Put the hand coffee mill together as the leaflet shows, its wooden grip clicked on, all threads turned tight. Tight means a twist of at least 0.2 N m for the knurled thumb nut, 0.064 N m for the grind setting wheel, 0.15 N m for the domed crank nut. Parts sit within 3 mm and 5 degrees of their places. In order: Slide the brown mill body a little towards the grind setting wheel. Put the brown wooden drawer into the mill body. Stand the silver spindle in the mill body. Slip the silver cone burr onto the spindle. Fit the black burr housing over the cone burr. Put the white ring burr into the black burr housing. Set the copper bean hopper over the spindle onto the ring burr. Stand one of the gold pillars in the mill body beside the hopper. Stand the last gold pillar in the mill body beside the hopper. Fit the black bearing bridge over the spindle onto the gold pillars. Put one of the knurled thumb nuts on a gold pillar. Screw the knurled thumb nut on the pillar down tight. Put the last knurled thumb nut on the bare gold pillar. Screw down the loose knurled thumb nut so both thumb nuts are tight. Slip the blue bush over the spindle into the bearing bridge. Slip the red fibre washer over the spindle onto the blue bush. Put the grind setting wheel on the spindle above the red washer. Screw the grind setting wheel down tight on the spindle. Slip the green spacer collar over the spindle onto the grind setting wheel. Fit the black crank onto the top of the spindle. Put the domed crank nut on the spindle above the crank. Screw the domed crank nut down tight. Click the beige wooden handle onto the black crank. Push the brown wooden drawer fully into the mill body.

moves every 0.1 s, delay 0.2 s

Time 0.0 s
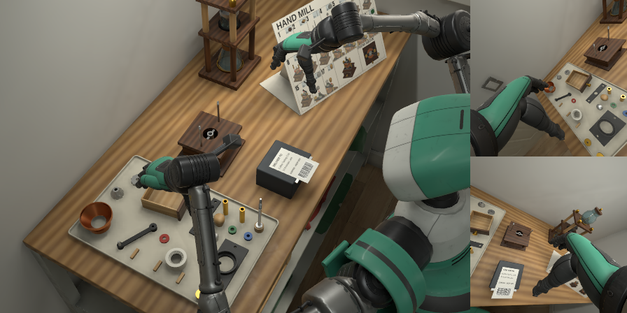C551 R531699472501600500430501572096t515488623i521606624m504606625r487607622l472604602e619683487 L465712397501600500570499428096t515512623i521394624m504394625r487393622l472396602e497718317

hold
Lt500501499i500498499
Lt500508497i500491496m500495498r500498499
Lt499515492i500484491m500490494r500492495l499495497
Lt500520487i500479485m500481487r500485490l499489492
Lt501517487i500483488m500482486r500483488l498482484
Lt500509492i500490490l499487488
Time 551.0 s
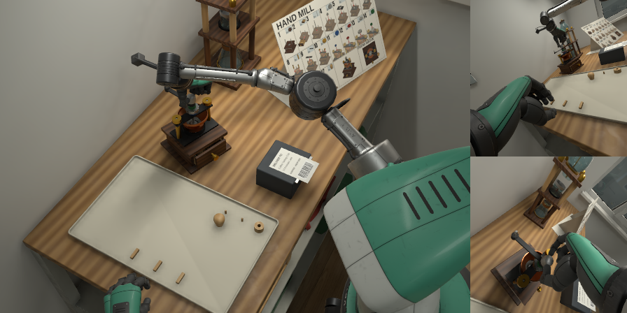C551 R468739492499600500548500588012t517527607i519564608m507545563r490542556l478541551e540701457 L447759364514584553521550416016t515468624i521438625m504438625r487437622l472435609e500756263

Rt500497500i500503500
Rt499497500i499506500m500499504r500499502l501499502
Rt500498500m500498507r500499506l501499505
Ri499502500m500499509l501499505
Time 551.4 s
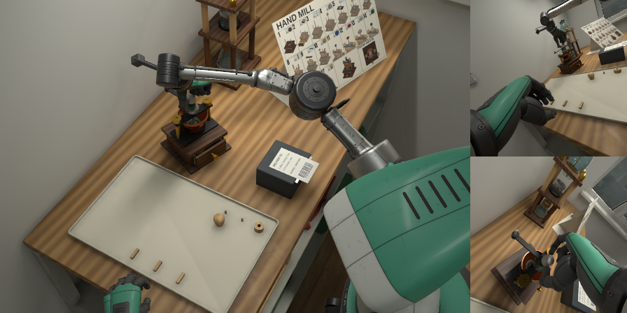C551 R468740492500600500547500588017t517524607i518569608m507544563r491541557l478541552e540701457 L447759364514584553521550416016t515468624i521438625m504438625r487437622l472435609e500756263

Rl500499503
R500499501500493500500m499501504r500500502l500500502e506496504
R500497501500481499500m499500502r500500502l500500502
R501496502500467499500m500500502
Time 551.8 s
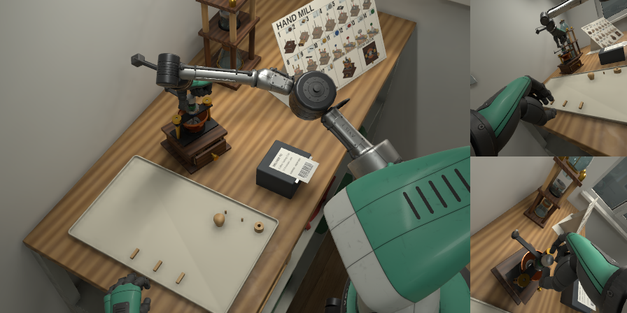C551 R468740492500600500545500589019t517523607i517571608m507543572r491541562l478539557e540700457 L447759364514584553521550416016t515468624i521438625m504438625r487437622l472435609e500756263

R501497502500454500500m500500501r499500502l500500502e542496528
R501499502500447500500r499500502
R500499501500445500500r500500502
R500500501500445500500
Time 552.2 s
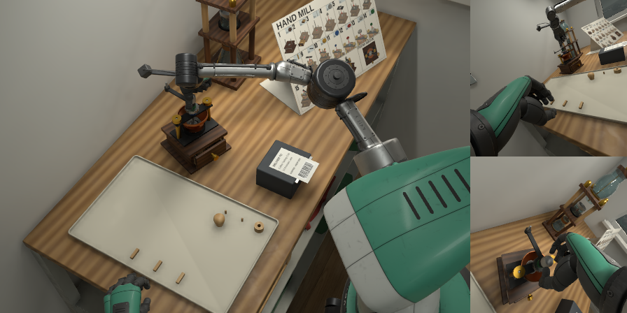C551 R468739493501600500478501597019t517523607i517571608m506543574r490541565l478539559e556699467 L447759364514584553521550416016t515468624i521438625m504438625r487437622l472435609e500756263

R499500501500445500500l501500500e535518519
R500500501500445500500
R500500500500445500500
R500501501500445500500
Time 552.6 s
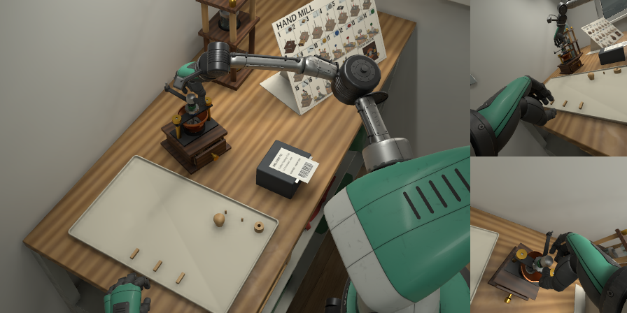C551 R467739493501600500421501561019t517523607i517571608m506543574r490541566l479539559e570706475 L447759364514584553521550416016t515468624i521438625m504438625r487437622l472435609e500755263

R499501501499444500500
R498500500499444500500e480502495
R498500499499444500500
R499500498500449500500
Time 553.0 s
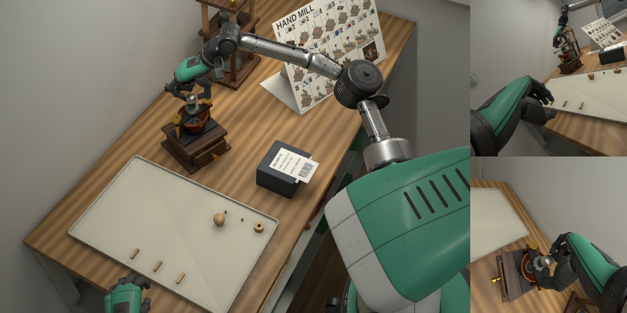C551 R467739493501600500402501478019t517523607i517571608m506543574r490541566l479539559e568711476 L447759364514584553521550416016t515468624i521438625m504438625r487437622l472435609e500756263

R499501498500457500500
R500501499500471500500t500505499i500495500
R500500499500486500500
Ri500495500
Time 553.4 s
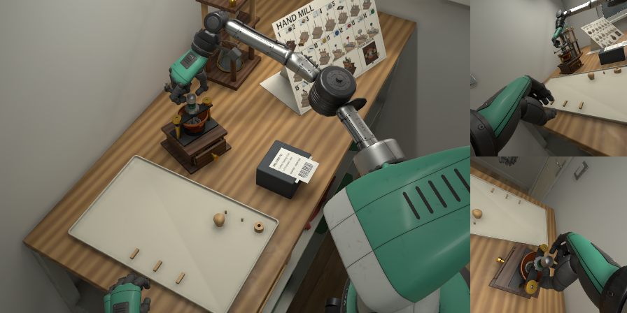C551 R467739493500600500425500434018t517524607i517570608m506543574r490541566l479539559e550711469 L447759364514584553521550416016t515468624i521438625m504438625r487437622l472435609e500756263

Rt500498500i501495500
Ri501495500
Ri501495500
Rt500501500i500499499
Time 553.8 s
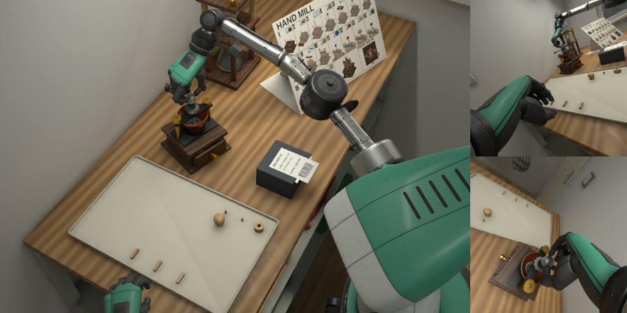C551 R467739493500600500427500431013t517525606i518563608m506543574r490541566l479539559e548711468 L447759364514584553521550416016t515468624i521438625m504438625r487437622l472435609e500756263

Rt500504499i500498498m500500499r500500499l500500499
Rt500507498i500495497m500500497r500500497l500500497
Rt501507498i501493497
R500501501500507500500t501507497i502491496m500500497r500500497
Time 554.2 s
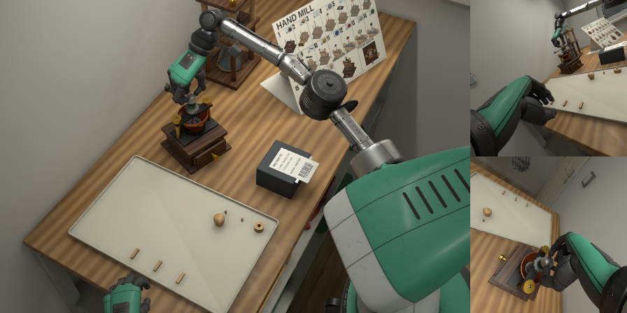C551 R467739493500600500427500431011t517527606i518563608m506543573r490541565l479539558e548711468 L447759364514584553521550416016t515468624i521438625m504438625r487437622l472435609e500756263

R500502501500519500500i502490496m500500497r500500497l501501498
R501503502500534500500i502491496m500500497l501501498e545501522
R502502502500546501500i501491496m500500497r500500497l501501498
R502502501500553501500m500500497l500500498
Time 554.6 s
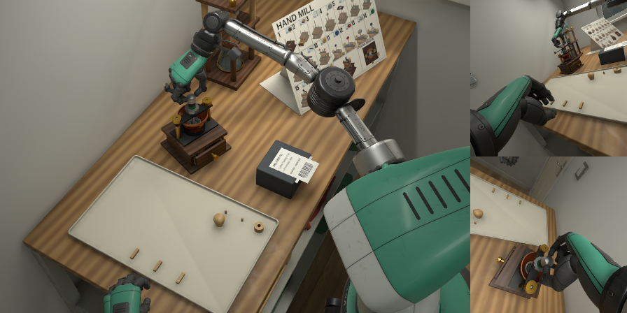C551 R467739493501600501413501451011t518528607i518564608m506543569r490541561l479540555e558711473 L447759364514584553521550416016t515468624i521438625m504438625r487437622l472435609e500756263

R501502501500556501500m500500497r500500497l500500498e533497508
R500502501500556501500
R500501500500556501500t499506497m500501497r499501498l500501498
R501501500500556501500e493484493
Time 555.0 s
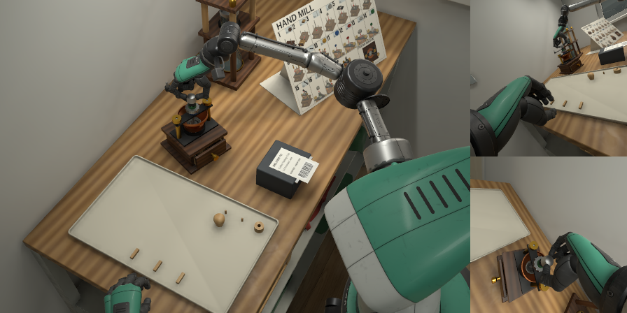C551 R467739493501600500403501525011t518528607i518564608m506543565r491541558l479540553e571709476 L447759364514584553521550416016t515468624i521438625m504438625r487437622l472435609e500756263

R500501500500556501500
R500501500501556501500m500501499r500501499l500501499
R500501499501557501500e463481479
R501501499500557500500
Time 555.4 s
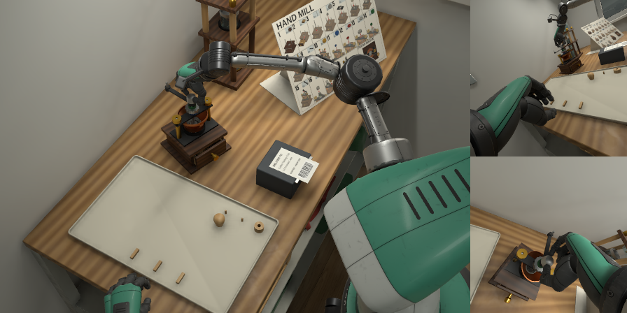C551 R468739493500600499457500590011t517528607i518564608m506545563r490542556l478542551e565703472 L447759364514584553521550416016t515468624i521438625m504438625r487437622l472435609e500756263

R501501499500556500500
R500501498500551500500e453496468
R500501498500543500500
R500501498500529500500t500503499i501495498
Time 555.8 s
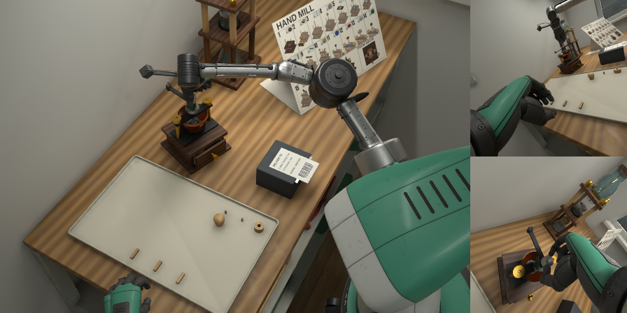C551 R468739493500600500523501597012t517528607i518564608m506545563r490542556l478542551e547698462 L447759364514584553521550416016t515468624i521438625m504438625r487437622l472435609e500755263

R500501499500514500500t500500499i500499500
Rt500499500i500501500
Rt500498500i500502500
R500501499t500497500i500503500
